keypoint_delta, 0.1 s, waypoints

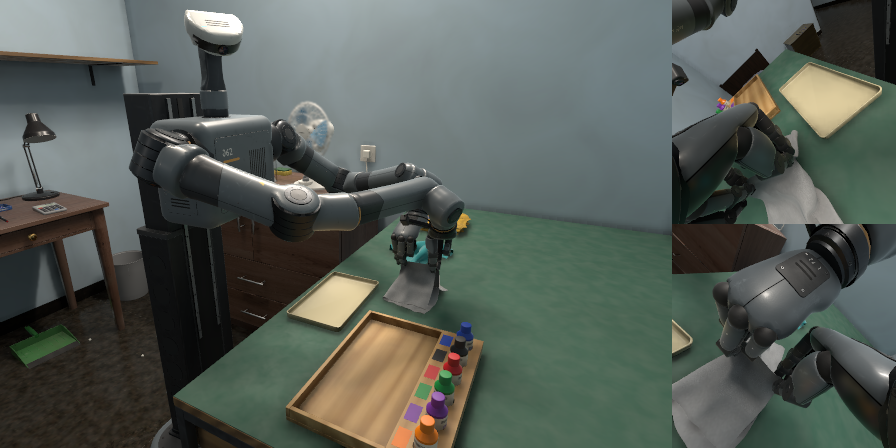R 261 449 959, 0 100 -1, 30 1 95, 0, tips 17 33 122, 24 48 124, 6 45 123, -14 43 56. L 180 449 992, 0 100 0, 54 0 84, 0, tips 16 -38 122, 23 -47 124, 6 -47 124, -14 -43 57. Base. Camera 536, 0 33 95, 100 0 0

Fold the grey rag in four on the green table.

R500497499501500501501500501t501516495i499491496m500495497r500500500 L500499499501500506497500498t502487496i499508497m500505496r500501500 B500500500
